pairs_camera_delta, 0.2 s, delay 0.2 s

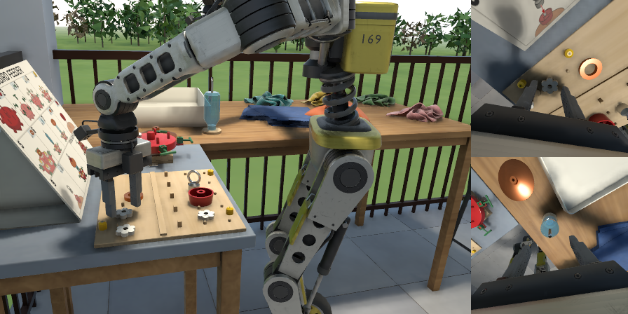R -79 -323 1296, -3 95 32, 10 -32 94, 76. L -215 92 732, -3 95 32, 59 -24 77, 47. Base. Camera 1163, 3 -95 -32

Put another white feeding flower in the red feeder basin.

R: position x=+0 y=+0 z=+0 rotation rx=+0.0 ry=+0.0 rz=+0.0 | L: position x=-1 y=+10 z=+3 rotation rx=+0.0 ry=+0.0 rz=+0.1 | base forward=+0 left=+0 turn_left=+0.0
